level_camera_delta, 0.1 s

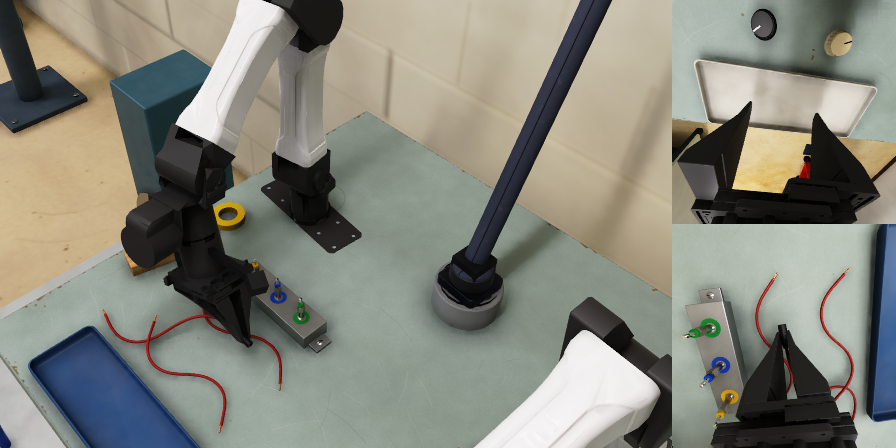R -118 781 575, 17 93 -31, -67 -13 -73, 9. L 79 716 186, 3 100 1, 65 -1 -76, 75. Camera 827, 1 71 71, 100 -1 0

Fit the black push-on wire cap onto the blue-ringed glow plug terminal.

R506485509503489512491
